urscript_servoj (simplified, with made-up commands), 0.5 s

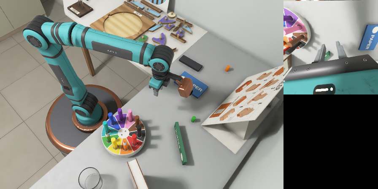R joints -5 -11 104 0 87 13, 545 42 177, 0 0 -100, 13 99 0, 34. Base. Camera 704 -513 1027, -22 50 -84, 92 39 -1
servoj([-0.0881, -0.1843, 1.8109, -0.0040, 1.5174, 0.2218])
rq_move(177)
set_base([0.000, 0.000, 0.0000])

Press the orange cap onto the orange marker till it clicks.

servoj([-0.2751, -0.0139, 1.6871, 0.0021, 1.4656, 0.2258])
set_base([0.000, 0.000, 0.0001])
